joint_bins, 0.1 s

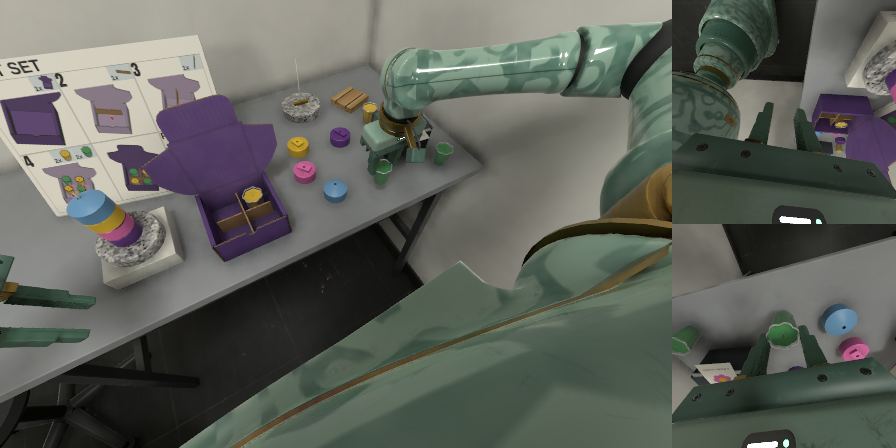R joints 91 71 -99 117 99 -87 78, 430 -348 86, 14 -3 -99, 6 100 -2, 41. L joints 64 64 -56 125 133 -97 -21, 357 192 175, -14 -49 -86, 96 -28 1, 30. Torso joints 346. Base. Camera 122 -37 518, 45 -28 -85, -53 -85 0

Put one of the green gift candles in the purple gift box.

135 120 130 129 139 117 139 80 128 128 128 128 128 128 128 70 128 128 128 128
